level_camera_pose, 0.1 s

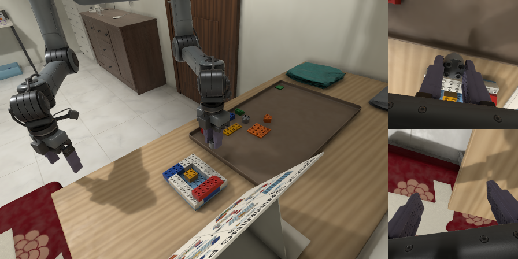R -441 482 493, 0 100 0, 91 1 -41, 94. L 27 484 559, 0 100 0, 68 0 -73, 30. Base. Camera 560, -5 61 79, 100 7 0
R390620373500600500591501459094 L507621390500600500568500427030 B500500500

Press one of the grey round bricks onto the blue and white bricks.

L498620378500600500567500426020
